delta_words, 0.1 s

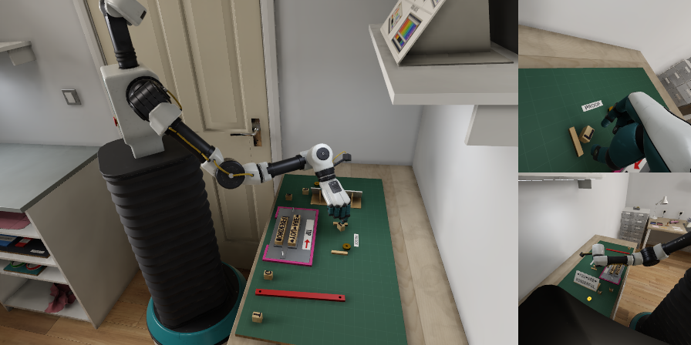R 211 721 849, -2 100 0, 41 1 -91, 17, tips 15 24 125, 15 70 125, 7 44 74, -10 40 66, -22 39 59. Base. Camera 789, -4 52 85, 100 9 0

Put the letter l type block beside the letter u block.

R right 8 near 1 cw 2 tipright 1 open 1t500500500i500499500m500500500r500499500l500500499 B500500500
